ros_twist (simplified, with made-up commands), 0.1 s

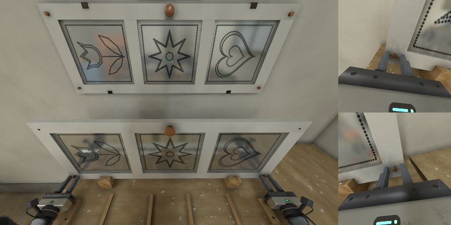R 444 -491 797, 100 0 0, 0 -100 0, 30. L 438 485 796, 100 1 0, 1 -100 0, 30. Base. Head 0 32. Camera 130 0 1380, 85 0 -52, 0 -100 0

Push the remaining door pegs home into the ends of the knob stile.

right_twist: {linear: {x: -0.100, y: -0.010, z: 0.000}, angular: {x: 0.00, y: 0.00, z: 0.00}}
right_gripper: {position: 0.030}
left_twist: {linear: {x: -0.100, y: 0.000, z: 0.001}, angular: {x: 0.00, y: 0.09, z: 0.00}}
left_gripper: {position: 0.030}
cmd_vel: {linear: {x: 0.000, y: 0.000}, angular: {z: 0.00}}
head: {pan: 0.00, tilt: 0.00}
